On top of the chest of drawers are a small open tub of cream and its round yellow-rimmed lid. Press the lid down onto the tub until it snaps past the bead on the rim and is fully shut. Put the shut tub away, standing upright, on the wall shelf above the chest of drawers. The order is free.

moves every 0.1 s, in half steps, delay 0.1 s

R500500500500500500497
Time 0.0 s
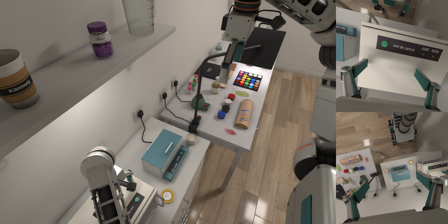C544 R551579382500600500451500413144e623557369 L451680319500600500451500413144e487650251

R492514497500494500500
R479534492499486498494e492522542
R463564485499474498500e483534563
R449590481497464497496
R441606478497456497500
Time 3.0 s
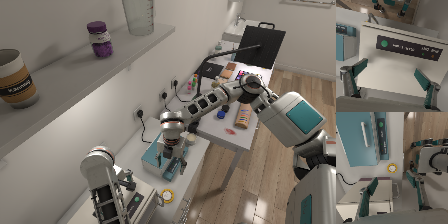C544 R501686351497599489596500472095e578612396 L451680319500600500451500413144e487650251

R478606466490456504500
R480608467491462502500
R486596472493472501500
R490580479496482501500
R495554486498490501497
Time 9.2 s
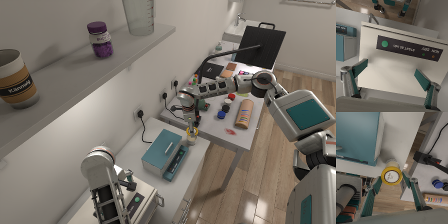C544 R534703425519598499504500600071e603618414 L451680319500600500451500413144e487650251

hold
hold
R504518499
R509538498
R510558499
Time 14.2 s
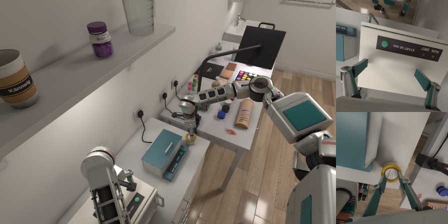C544 R535717425513599500502500600048e606625417 L451680319500600500451500413144e487650251

R487498501500484537540
R482498500498480544527
R483500499497478545500
R492502499495478546500
R500506500493478546500
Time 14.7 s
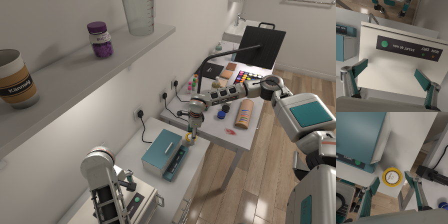C544 R533717425484599498488500599085e622628422 L451680319500600500451500413144e487650251

R506508500493478546500
R508510501491478548500
R508514501490478546500
R508516501488478545500
R506516500487480546500
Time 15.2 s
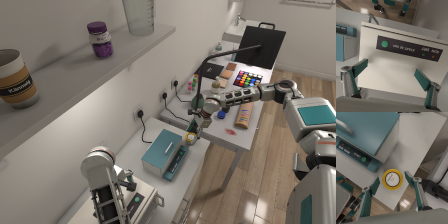C544 R534719425458590489474500597085e642637424 L451680319500600500451500413144e487650251

R504516502486480544500
R503516503484480546500
R501516504483480544500
R500516503483480544500
R500516503482478543500
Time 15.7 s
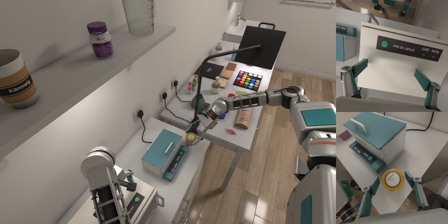C544 R534722425436572472460501592085e653645423 L451680319500600500451500413144e487650251

R498514501480478544500
R498510501479480543500
R497506500480482541500
R497502500482484534500
R497500500489488523500
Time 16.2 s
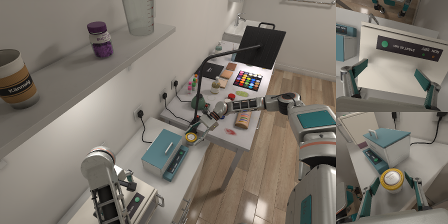C544 R534724425425548454448501585085e651655422 L451680319500600500451500413144e487650251

R497500500493494514500
hold
R500500500500500503481
hold
R500500500
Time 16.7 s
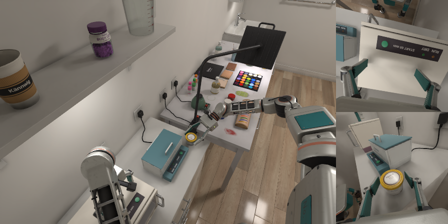C544 R534724425424542451446500584071e650657422 L451680319500600500451500413144e487650251

hold
R500498500
R500492500
R500480500
R500462500
R500452500
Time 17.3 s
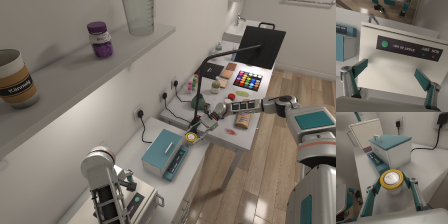C544 R534723425424542451446500584070e651656422 L451680319500600500451500413144e487650251

R500458500
hold
hold
hold
hold
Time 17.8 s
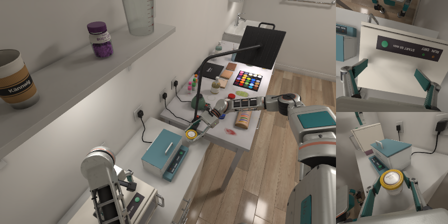C544 R534717425424542451446500584070e652654422 L451680319500600500451500413144e487650251

R500472506
R498442510500502500500
R496404514500504500500
R495380512499506498500e527452500
R491362511
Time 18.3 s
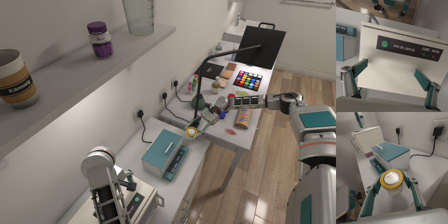C544 R534705427423542452447500585070e655650422 L451680319500600500451500413144e487650251

R485356508500504500500
R480354501
R475354495498502501500
R473354487498502501500
R467356481
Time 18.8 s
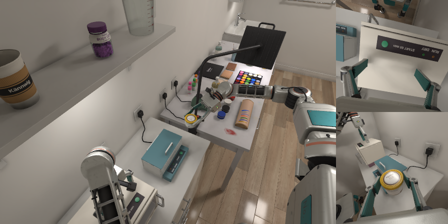C544 R530676427422542454449501586070e657642422 L451680319500600500451500413144e487650251

R462360472
R458362467
R457362463e466462506
R457364463500504500500e463458506
R457362463501508502500e462452502
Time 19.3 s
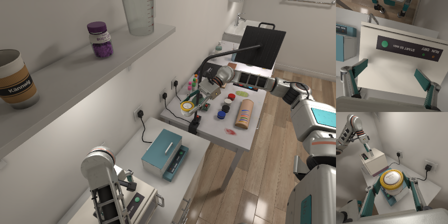C544 R523651421422542454450500586070e652636423 L451680319500600500451500413144e487650251

R458364465500510500500
R457362466500512503500
R458360467498514501500
R460360469500516503500
R460360469500516500500
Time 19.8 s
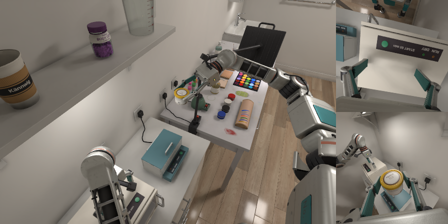C544 R514624415419542460456501590070e643626423 L451680319500600500451500413144e487650251

R461360468500518500500
R461360468500518500500e450422482
R461358470500520503500
R462360469500520503500
R462360472501520502500
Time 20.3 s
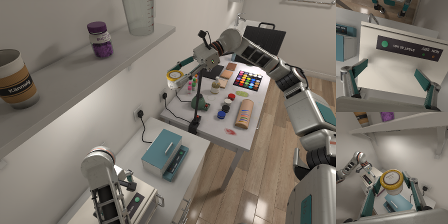C544 R506597409414542470467501594070e633611420 L451680319500600500451500413144e487650251

R462360472500522500500
R462358472500522500500
R464360471501522502500
R465368472500522503500
R469382474500520503500
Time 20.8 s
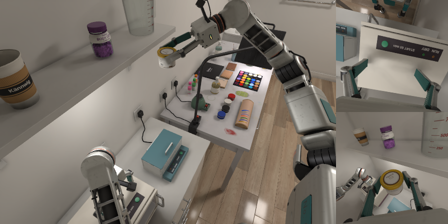C544 R499569403411543482481500598070e621593410 L451680319500600500451500413144e487650251

R474404480498516501500
R483426486501512502500
R491454492501508502500
hold
R497492500
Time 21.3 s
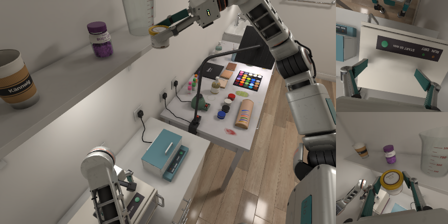C544 R494553399410542491490500600070e614583401 L451680319500600500451500413144e487650251

hold
hold
hold
hold
R478498508500508500500
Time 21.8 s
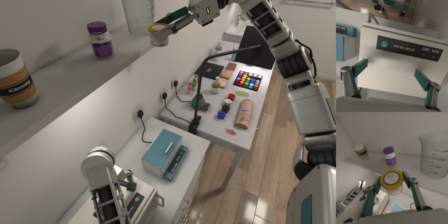C544 R494552399410542491491500600070e614583401 L451680319500600500451500413144e487650251

R451496517500518500500
R415492527500530500500
R389492534500540500500
R377496538500544500500
R381504540501542502500
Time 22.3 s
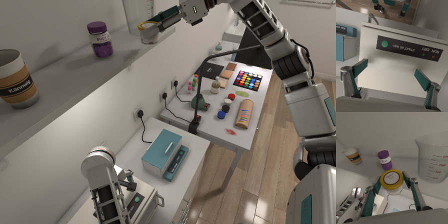C544 R481551404410543505506501600070e600579390 L451680319500600500451500413144e487650251

R409524532501532502500
R443542523
R473548515
R492542509501502502517
R497526503
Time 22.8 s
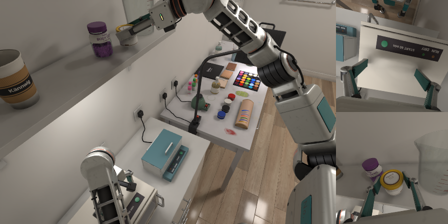C544 R467558409412542521523500597070e591581385 L451680319500600500451500413144e487650251

L499500498
hold
hold
hold
hold
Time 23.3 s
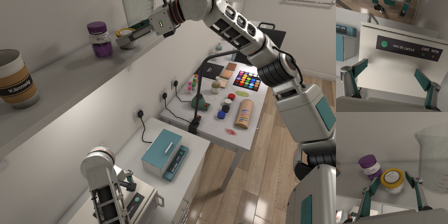C544 R466560409412542521523500597088e592581387 L451680319500600500451500413144e487650251

hold
R520494496e524490506
R543488492e547484517
R573478484e574480531
R595472478
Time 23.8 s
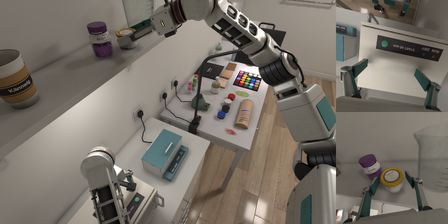C544 R471558408412542521523500597088e598580389 L451680319500600500451500413144e487650251

R605472474
R607474476
R597476477
R581478480
R552486486
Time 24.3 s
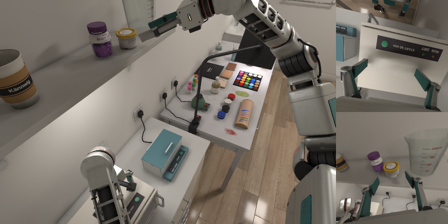C544 R491553403411541521523500597088e616577396 L451680319500600500451500413144e487650251

hold
R509500498
R503500500499500498500
hold
hold
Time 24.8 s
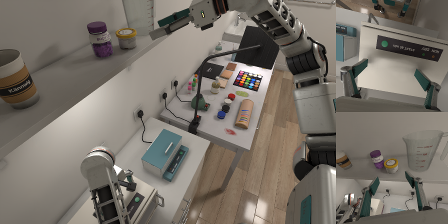C544 R495552403412542521523500597088e618577396 L451680319500600500451500413144e487650251

hold
hold
hold
hold
hold
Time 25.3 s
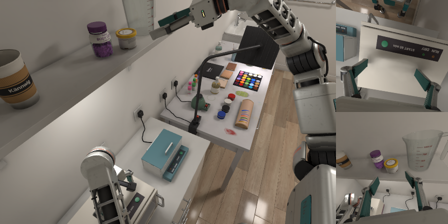C544 R495552402412542521523500597088e618577396 L451680319500600500451500413144e487650251

hold
hold
hold
hold
hold
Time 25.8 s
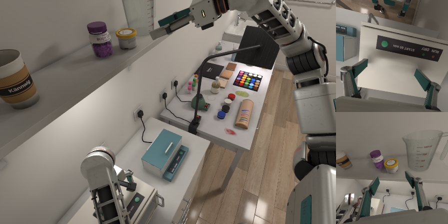C544 R495552402412542521523500597088e618577396 L451680319500600500451500413144e487650251

done
